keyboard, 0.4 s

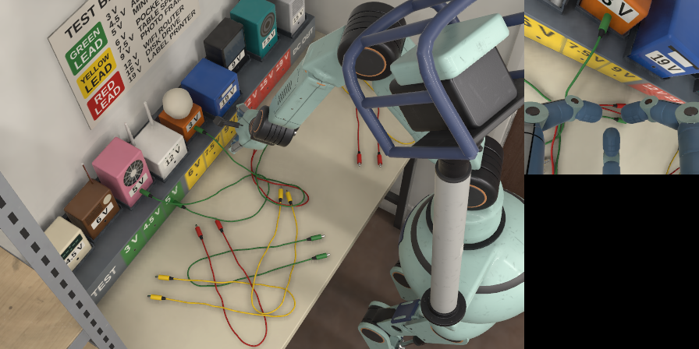R -141 1391 1002, -33 79 52, 64 -22 73, 22, tips 0 -19 133, 16 10 132, -17 9 133. Base. Camera 1541, -6 84 53, 100 7 0

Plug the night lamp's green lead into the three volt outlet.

> d37 f23 w34 k4 e16 l4
